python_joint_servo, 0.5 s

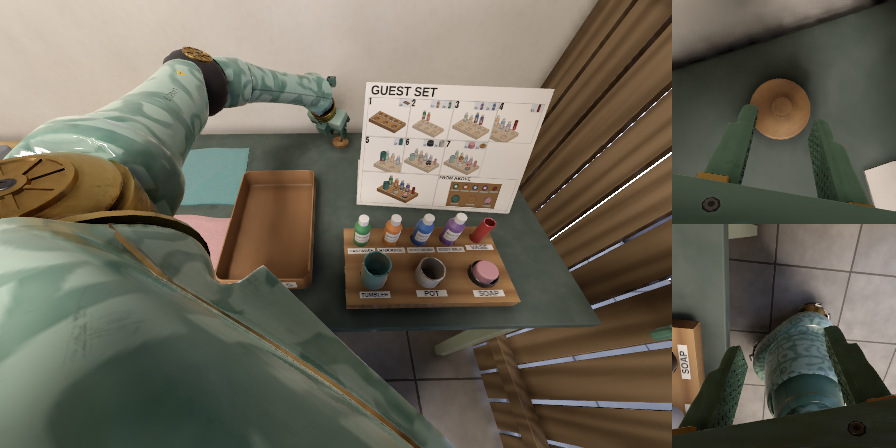R joints 108 55 -100 112 -118 105 -129, 448 -262 1009, -2 0 -100, -47 -88 1, 59. L joints 90 53 -111 57 100 -40 31, 648 511 879, 52 9 -85, 18 -98 1, 40. Torso joints 325. Base. Head 42 55. Camera 125 48 1351, 43 39 -82, 67 -74 0
right.servo_j([1.880, 0.968, -1.754, 1.952, -2.056, 1.832, -2.256])
right.gripper.move(0.059)
left.servo_j([1.578, 0.928, -1.930, 1.000, 1.747, -0.703, 0.540])
left.gripper.move(0.040)
torso.move(0.325)
base.move(0.000, 0.000, 0.000)
head.move(0.731, 0.955)

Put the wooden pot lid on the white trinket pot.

left.servo_j([1.476, 0.825, -1.857, 0.794, 1.853, -0.680, 0.374])
left.gripper.move(0.037)
